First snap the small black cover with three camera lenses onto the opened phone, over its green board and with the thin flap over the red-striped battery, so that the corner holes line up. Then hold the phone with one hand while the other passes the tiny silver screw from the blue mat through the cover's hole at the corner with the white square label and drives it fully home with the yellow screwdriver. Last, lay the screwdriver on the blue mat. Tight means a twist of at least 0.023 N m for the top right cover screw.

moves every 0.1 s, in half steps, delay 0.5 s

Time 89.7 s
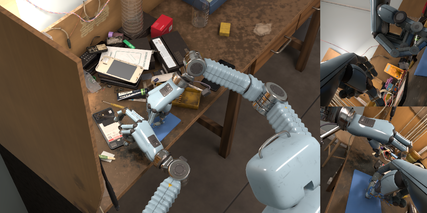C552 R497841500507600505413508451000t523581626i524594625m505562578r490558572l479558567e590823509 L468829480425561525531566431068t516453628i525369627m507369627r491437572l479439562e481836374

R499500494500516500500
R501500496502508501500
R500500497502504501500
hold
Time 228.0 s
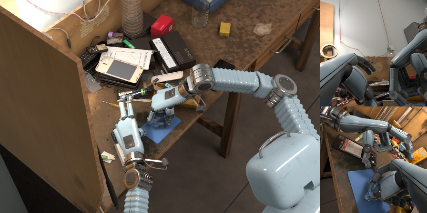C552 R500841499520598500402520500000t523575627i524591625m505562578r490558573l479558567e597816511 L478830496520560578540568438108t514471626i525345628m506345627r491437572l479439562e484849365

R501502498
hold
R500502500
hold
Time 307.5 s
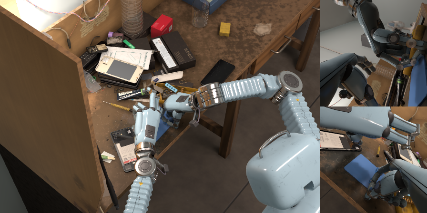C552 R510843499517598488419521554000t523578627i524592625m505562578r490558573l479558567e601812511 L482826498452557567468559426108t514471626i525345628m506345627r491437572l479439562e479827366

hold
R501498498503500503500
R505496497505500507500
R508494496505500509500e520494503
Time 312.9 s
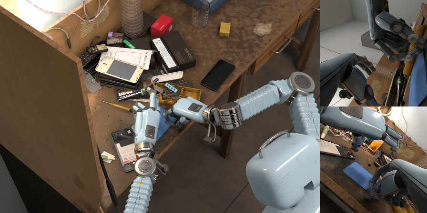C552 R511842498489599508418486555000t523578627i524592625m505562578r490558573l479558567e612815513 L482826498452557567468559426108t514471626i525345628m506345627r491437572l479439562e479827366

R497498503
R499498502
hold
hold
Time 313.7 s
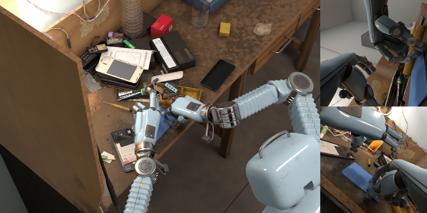C552 R510842499489599508418486555000t523578627i524592625m505562578r490558573l479558567e611815513 L482826498452557567468559426108t514471626i525345628m506345627r491437572l479439562e479827366

R497498503500502500500
R496498502500504500500
R496500502
R495498503502504501500
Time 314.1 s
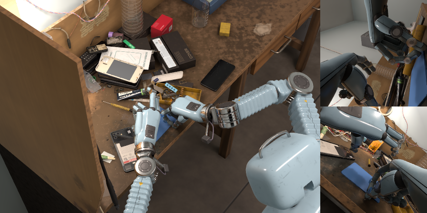C552 R510842499489599508418486555000t523578627i524592625m505562578r490558573l479558567e611815513 L482826498452557567468559426108t514471626i525345628m506345627r491437572l479439562e479827366

R497498503
R497498503500502500500
R499500502500502500500
R497500500500502500500
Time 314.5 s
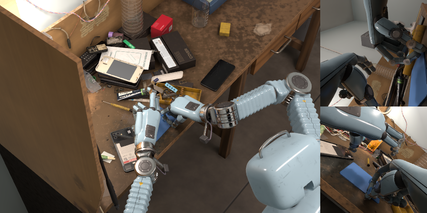C552 R509842499489599508419487557000t523578627i524592625m505562578r490558573l479558567e610816513 L482826498452557567468559426108t514471626i525345628m506345627r491437572l479439562e479827366

hold
hold
hold
hold
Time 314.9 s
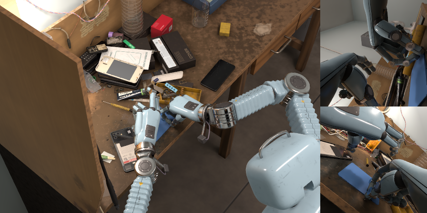C552 R508842500489599508420486559000t523578627i524592625m505562578r490558573l479558567e608816513 L482826498452557567468559426108t514471626i525345628m506345627r491437572l479439562e479827366

R501496498 L500498497
L497498495
R497494497 L496496492
R492494494 L495494491
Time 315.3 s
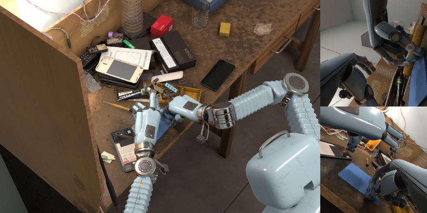C552 R508842500489599508421486559000t523578627i524592625m505562578r490558573l479558567e608816513 L482826498452557567468559426108t514471626i525345628m506345627r491437572l479439562e479827366

R486496489 L492494491
R483500489 L490494490
R485502490 L493496492
R488502493e488496498 L498496493
R491504495
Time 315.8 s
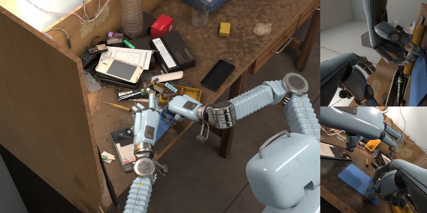C552 R507841500489599508421486559000t523578627i524592625m505562578r490558573l479558567e607816513 L482825497452557567468559426108t514471626i525345628m506345627r491437572l479439562e479827365

R496504499
R497504503
R495502506
R492504507
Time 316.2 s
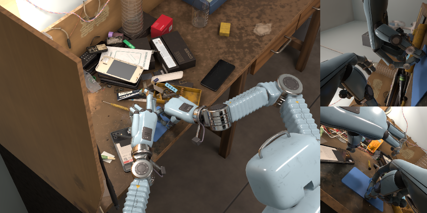C552 R504841498489599508421486559000t523578627i524592625m505562578r490558573l479558567e603817512 L480825495452557567468559426108t514471626i525345628m506345627r491437572l479439562e479826363

R492504507t499500500
R492502507
R494502508
R495500506498500499500
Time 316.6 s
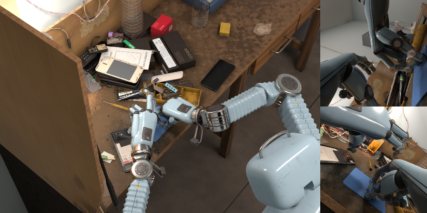C552 R503842498489599508421486559000t523578627i524592625m505562578r490558573l479558567e602816512 L480824495452557567468559426108t514471626i525345628m506345627r491437572l479439562e479825363

R499496504497500497500
R500492503498500496500
R502490501
hold
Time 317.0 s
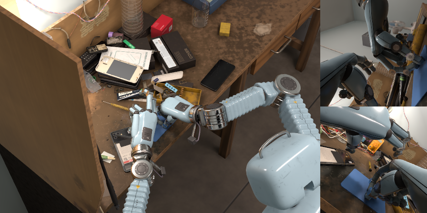C552 R501842499489599508420486559000t523577627i524592625m505562578r490558573l479558567e601817512 L480824495452557567468559426108t514471626i525345628m506345627r491437572l479439562e479825363

L500500500
hold
hold
R504500495498500499500
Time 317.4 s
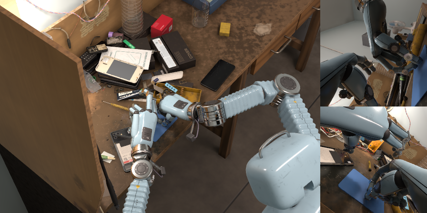C552 R501841500491599507420489559000t523578627i524592625m505562578r490558573l479558567e600816512 L480824495452557567468559426108t514471626i525345628m506345627r491437572l479439562e479825363

R506500492495500496500
R507500488495500493500
R508502486495500493500
R507502488497500495500
R503502493497500495500
R501506496
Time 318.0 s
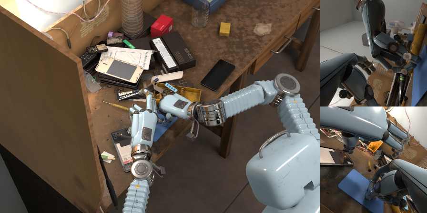C552 R501841500492599506420490559000t523578627i524592625m505562578r490558573l479558567e600815511 L480824495452557567468559426108t514471626i525345628m506345627r491437572l479439562e479825363

R501506498498500499500
R501504498
R500502500
hold
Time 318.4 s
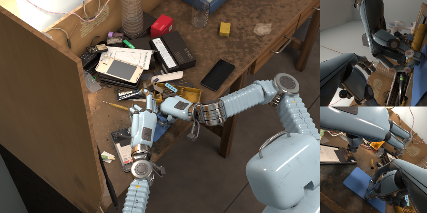C552 R503841497496600503420495560000t523578627i524592625m505562578r490558573l479558567e599815511 L480824495452557567468559426108t514471626i525345628m506345627r491437572l479439562e479825363

Rt501500500
hold
hold
R500500500
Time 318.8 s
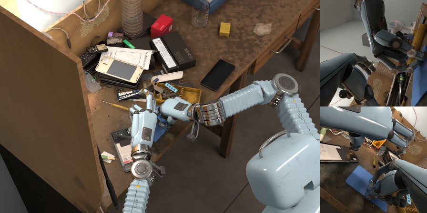C552 R503842496498600501420498560000t522578627i524592625m505562578r490558573l479558567e599815511 L480824495452557567468559426108t514471626i525345628m506345627r491437572l479439562e479825363

R497500503
R495500503t499500500
R493500505
R492500507
R491500508
R492500507
R493500505500500500500t499500500
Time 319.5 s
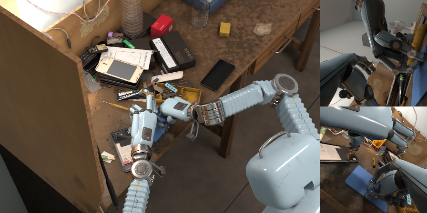C552 R502842497498600501420498560000t523577627i524592625m505562578r490558573l479558567e599815511 L480824495452557567468559426108t514471626i525345628m506345627r491437572l479439562e479825363

R493500505
R495500503
hold
hold
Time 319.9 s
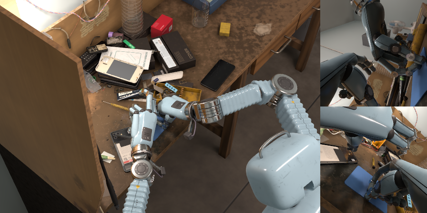C552 R501842499498600501420498560000t523577627i524592625m505562578r490558573l479558567e598815511 L480824495452557567468559426108t514471626i525345628m506345627r491437572l479439562e479825363

Rt501500500
hold
hold
R501498498
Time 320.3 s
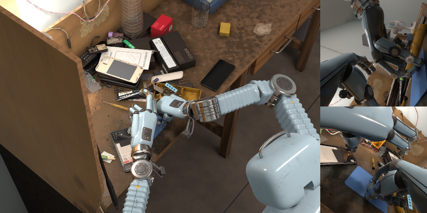C552 R499842499498600501420498560000t522577627i524592625m505562578r490558573l479558567e597816511 L480824495452557567468559426108t514471626i525345628m506345627r491437572l479439562e479825363

R503494500
R508490499498502496500
R514490498493502492500
R520496501492504488500 L502498501
R525500504490504487500 L505500504
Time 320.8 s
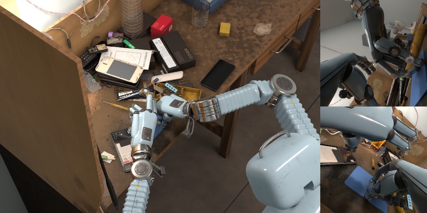C552 R499842499498600501420498560000t523577627i524592625m505562578r490558573l479558567e597816511 L480824495452557567468559426108t514471626i525345628m506345627r491437572l479439562e479825363

R525500504488504486500 L508502506
R525500504488504486500 L509504508
R520500503492504488500 L508504509
R514500501495502491500 L508504509
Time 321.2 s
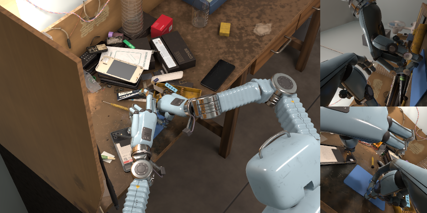C552 R502841499502600498421503561000t523577627i524592625m505562578r490558573l479558567e597814511 L480824495452557567468559426108t514471626i525345628m506345627r491437572l479439562e479825363

L508502506
R501500498498500499500 L505502504
R500500500
hold
